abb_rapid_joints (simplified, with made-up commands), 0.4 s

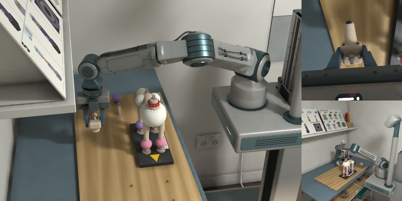R joints 138 -60 120 75 51 73 -107, 667 118 115, 0 -1 -100, -100 3 0, 43. Torso joints 531. Camera 680 1471 1037, -13 -84 -53, -99 15 0
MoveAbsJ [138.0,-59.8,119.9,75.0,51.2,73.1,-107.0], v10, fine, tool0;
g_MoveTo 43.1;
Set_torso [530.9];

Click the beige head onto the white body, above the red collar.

MoveAbsJ [129.9,-56.1,110.1,80.2,52.5,79.4,-73.0], v200, fine, tool0;
g_MoveTo 33.1;
